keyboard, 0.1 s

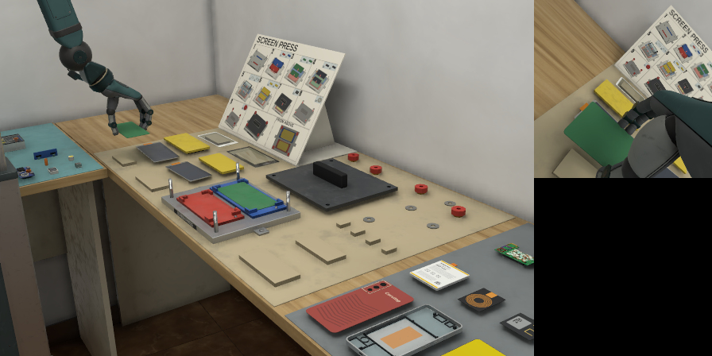R -374 480 1630, 1 100 1, 85 -2 53, 59, tips 15 9 124, 21 82 126, 4 83 126. Base. Camera 568, -1 36 93, 100 3 0

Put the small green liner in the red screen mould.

> x15
